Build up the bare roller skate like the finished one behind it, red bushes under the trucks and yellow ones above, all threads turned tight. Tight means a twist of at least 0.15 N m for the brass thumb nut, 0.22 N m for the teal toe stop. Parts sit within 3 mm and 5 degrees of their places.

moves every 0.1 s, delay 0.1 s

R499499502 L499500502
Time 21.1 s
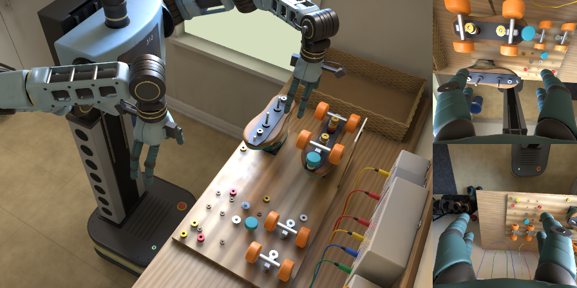C549 R469674397500600500546500589112t519434631i519566631m481566631r481434631e393628396 L560685460500600500454500411111t519566631i519434631m481434631r481566631e521643525

B501504504
B505515516
B509530531
B512544545
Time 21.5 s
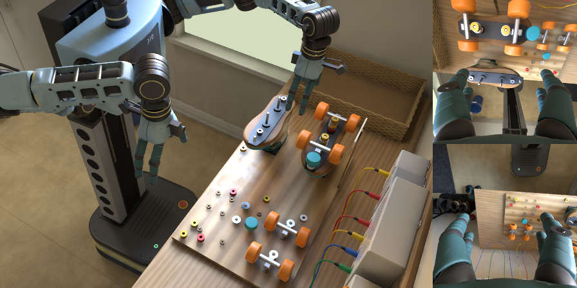C549 R473674399501600501543499590112t519434631i519566631m481566631r481434631e396628397 L562684465500600501457501410111t519566631i519434631m481434631r481566631e522643528

B514554554
B516559559
R498499502 B516558558
B514551551
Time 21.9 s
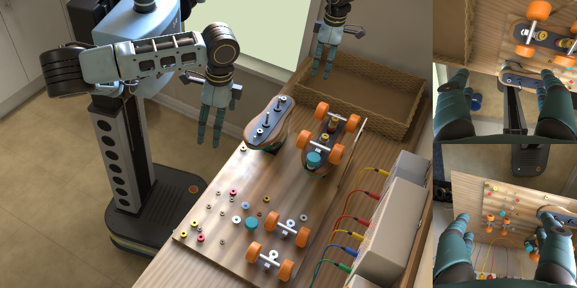C549 R502674424500600500531500595112t519434631i519566631m481566631r481434631e426627411 L582685501499600500469500405111t519566631i519434631m481434631r481566631e532643559

L494497496 B510540541
B507525527
hold
hold
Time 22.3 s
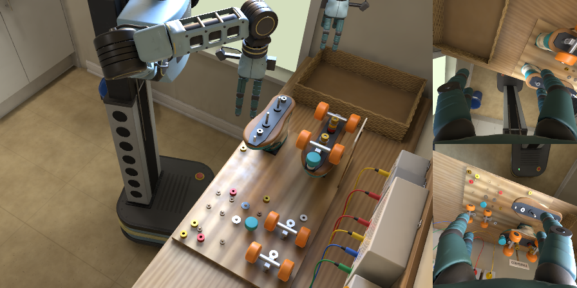C549 R523674450500600500519500598112t519434631i519566631m481566631r481434631e449628425 L593685536499600500481499402111t519566631i519434631m481434631r481566631e536643585

hold
hold
hold
hold
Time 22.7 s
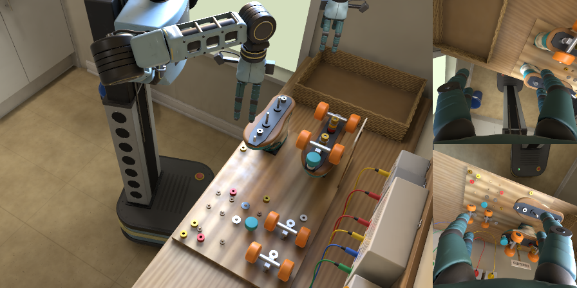C549 R522674446500600501519499598112t519434631i519566631m481566631r481434631e449628425 L591684532500600501481501402111t519566631i519434631m481434631r481566631e536643585

hold
hold
hold
hold
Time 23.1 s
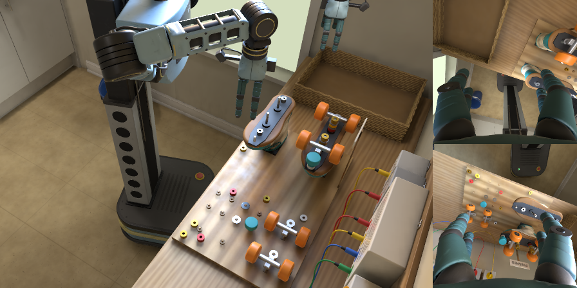C549 R523674448500600500519500598112t519434631i519566631m481566631r481434631e450628425 L592685534499600500481500402111t519566631i519434631m481434631r481566631e536643585

hold
hold
L499501502
L497508499498497502500
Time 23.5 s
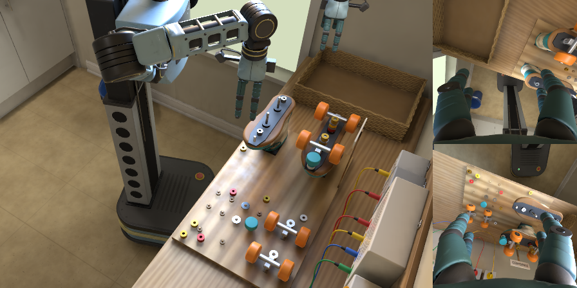C549 R522674448500600500519500598112t519434631i519566631m481566631r481434631e449628425 L592685534499600500481500402111t519566631i519434631m481434631r481566631e536643585

L492524492493492507500
L485546485486483515500e514531515
L476565478480473523500e519548525
L467574475477463532500e518563534
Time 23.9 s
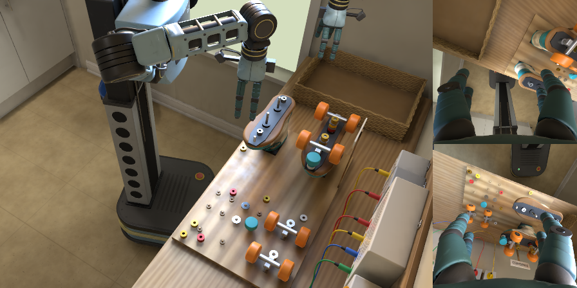C549 R522674447500600500519500598112t519434631i519566631m481566631r481434631e449628425 L589694530490599491493490401111t519566631i519434631m481434631r481566631e538647587

L460571475477455539500e511572543
Re501500500 L457560479479451544500e504575546
L460545486483450546500e496572545
L467530494487455544500e488563543
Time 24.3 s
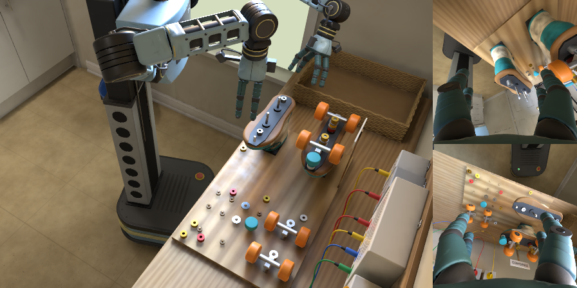C549 R522674448500600500519500598112t519434631i519566631m481566631r481434631e449628425 L576717521464581455550476417111t519566631i519434631m481434631r481566631e543668600

L476519500491463538500e486549535
L485510503494475527500e488534524
L492505503497486516500
hold
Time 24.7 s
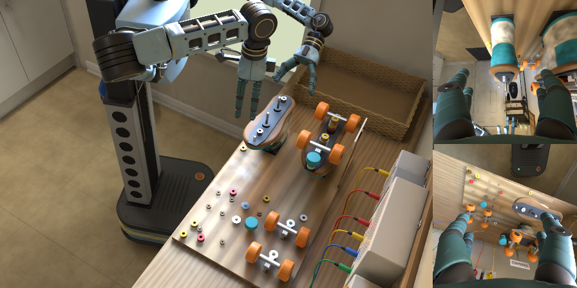C549 R522674448500600500519500598112t519434631i519566631m481566631r481434631e449628425 L568723519458559431584497446111t519566631i519434631m481434631r481566631e539686613

hold
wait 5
L498499501
hold
hold
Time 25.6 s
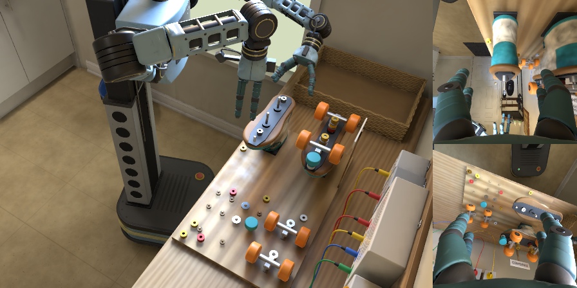C549 R522674448500600500519500598112t519434631i519566631m481566631r481434631e450628425 L568723520458557430586500449111t519566631i519434631m481434631r481566631e538688614

L499499501
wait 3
R497499498
R495499493500498499500e495502498
R491500485500496498500e488505496
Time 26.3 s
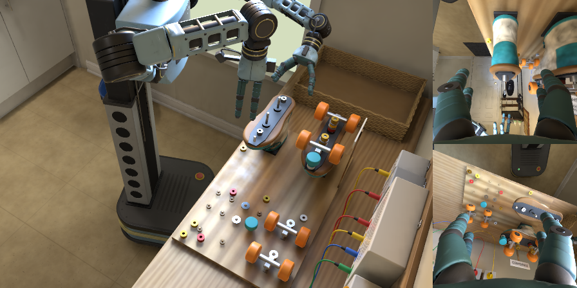C549 R522674447500600500519500598112t519434631i519566631m481566631r481434631e449628425 L567723520458557430586500449111t519566631i519434631m481434631r481566631e538688614

R486501477501494498500e482509494
R482503471501492497500e477515492
R478505468502489497500e473521490
R476510467503485497500e472527488
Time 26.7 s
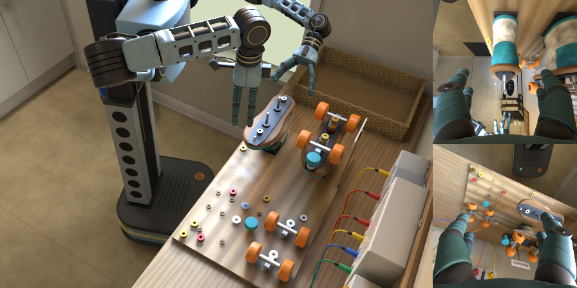C549 R519674441502600502513498599112t519434631i519566631m481566631r481434631e444631423 L567723520458557430586500449111t519566631i519434631m481434631r481566631e538688614

R475515469504481497500e473533487
R477521474504476497500e476538486
R481527482505471496500e483543485
R486530491504465496500e492545485
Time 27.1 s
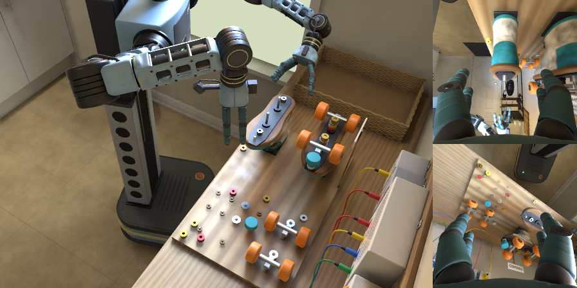C549 R512678431506600507497493600112t519434631i519566631m481566631r481434631e434643418 L567723520458557430586500449111t519566631i519434631m481434631r481566631e538688614

R493532500504461496500e500546485
R500531509502457496500e511545485
R506528516500454495500e520544485
R510524521498452495500e527537487
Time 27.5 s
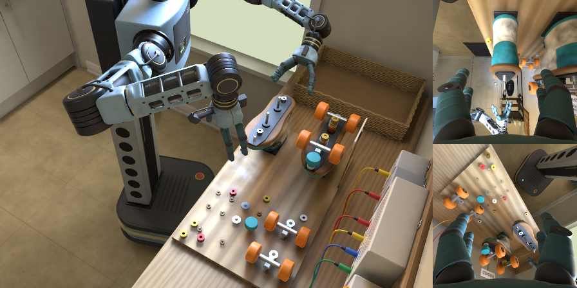C549 R508690428506599516451489587112t519434631i519566631m481566631r481434631e432657413 L567723519458557430586500449111t519566631i519434631m481434631r481566631e538688614

R513519523496451496500e531527489
R513514524494453497500e534518492
R513509523492456497500e533512494
R511505521491460497500e530508496
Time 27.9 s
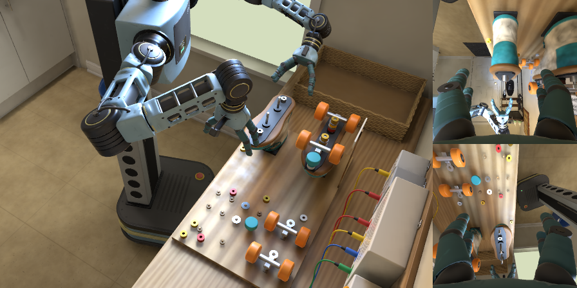C549 R512697435502599515412495547112t519434631i519566631m481566631r481434631e441668410 L567723519458557430586500449111t519566631i519434631m481434631r481566631e538688614

R510503517491466498500e527501498 Le501499498
R508501513492472499500e522498499 Le501499498
R506500509493478499500e517497501
R503499506495484499500e512497501
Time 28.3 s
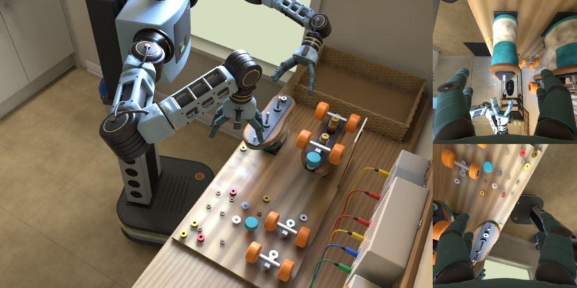C549 R516699441500600505400500506112t519434631i519566631m481566631r481434631e450669409 L567723520458557430586500449111t519566631i519434631m481434631r481566631e538688614

R501499504497491500500e507498501
hold
R499499502499499500500
hold
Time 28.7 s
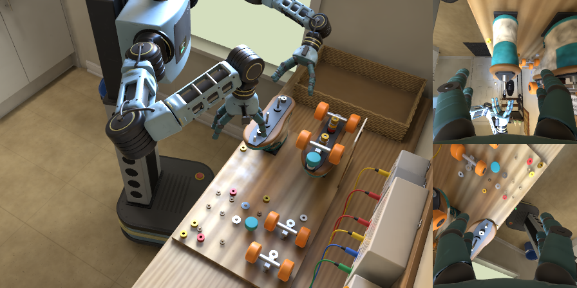C549 R517699442500600501400500492112t519434631i519566631m481566631r481434631e453668409 L567723520458557430586500449111t519566631i519434631m481434631r481566631e538688614

hold
hold
hold
R498499501
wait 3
R495507495499499500500t500504500i500496500m500496500r500504500 L495506495t500495500i500505500m500505500r500495500
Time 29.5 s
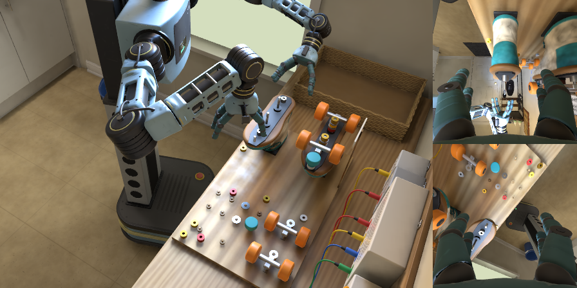C549 R517699442500600500400500491112t519434631i519566631m481566631r481434631e453668409 L567723520458557430586500449111t519566631i519434631m481434631r481566631e538688614

R491516487497498500500t500512500i500488500m500488500r500512500 L492513488
R484533474494495499500t500512500 L486523479t500495500i500505500m500505500r500495500
R479546463491492498500t500511500i500489500m500489500r500511500 L483528474t500495500i500505500m500504500r500495500
R475556456488488497500t500511500i500490500m500490500r500510500 L482529473t500495500i500505500m500505500r500495500
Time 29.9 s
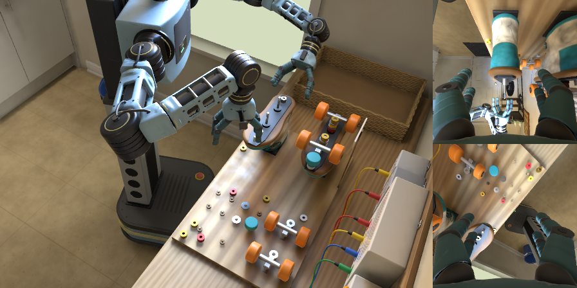C549 R515703438500600497401500489096t519444631i519557632m481557632r481443632e448670409 L566727516458557430586500449106t519561631i519439631m481439631r481561631e538690612

R473560454485486497500t500511500i500489500m500489500r500511500 L484526476t500497501i500505501m500505501r500495501
R472562454484485496500t500511500i500489500m500489500r500511500e449502514 L487521481t500485502i500523502m500524502r500477502
R472562455483484495500t500511500i500490500m500490500r500511500e452501517 L490517486t500495500i500507501m500507501r500493501
R472562455483484494500t500511500i500489500m500489500r500511500 L493513491t500487501i500519501m500519501r500480501
